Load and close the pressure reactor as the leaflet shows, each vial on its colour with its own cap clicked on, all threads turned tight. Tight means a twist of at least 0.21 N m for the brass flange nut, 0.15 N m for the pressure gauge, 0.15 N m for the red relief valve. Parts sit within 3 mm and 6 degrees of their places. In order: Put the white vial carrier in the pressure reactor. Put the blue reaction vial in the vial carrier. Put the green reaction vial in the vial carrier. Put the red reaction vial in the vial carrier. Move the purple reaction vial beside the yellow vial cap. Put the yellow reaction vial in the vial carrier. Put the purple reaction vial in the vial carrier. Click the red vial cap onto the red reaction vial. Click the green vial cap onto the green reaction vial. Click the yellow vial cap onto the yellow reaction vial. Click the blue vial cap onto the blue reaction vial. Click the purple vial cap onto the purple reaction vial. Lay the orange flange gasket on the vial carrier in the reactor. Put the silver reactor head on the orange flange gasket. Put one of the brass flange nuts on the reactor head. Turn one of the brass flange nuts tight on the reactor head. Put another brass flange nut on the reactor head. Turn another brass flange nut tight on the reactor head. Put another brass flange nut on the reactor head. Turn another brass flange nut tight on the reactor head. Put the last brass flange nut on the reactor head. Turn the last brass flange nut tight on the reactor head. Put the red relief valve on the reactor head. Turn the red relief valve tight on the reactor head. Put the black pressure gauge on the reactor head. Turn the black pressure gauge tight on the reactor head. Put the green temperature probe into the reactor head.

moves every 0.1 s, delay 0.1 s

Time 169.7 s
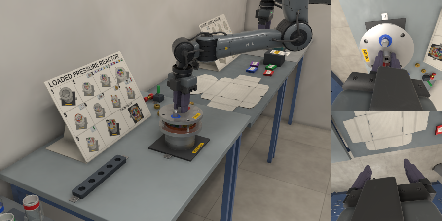C527 R617611671500600500547500588094e699560639 L515644535500600500429500570023e605575539

hold
hold
hold
L499500500
L499505500
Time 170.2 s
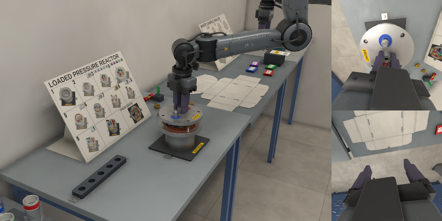C527 R617611671500600500547500588094e699560639 L515644535500600500429500570023e604575539

L499507500
L498506499
L498503499
L498501499
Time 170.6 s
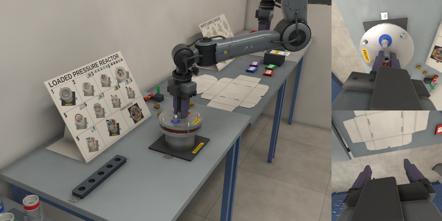C527 R617611671500600500547500588094e699560639 L515649536500600500429500570023e603576540

L499499499
hold
L499500500
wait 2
L499505499500500500510
L499505499500500500508
hold
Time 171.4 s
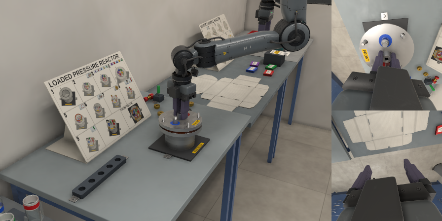C527 R617611671500600500547500588094e699560639 L515650535500600500429500570023e603576540

hold
hold
hold
L502499500
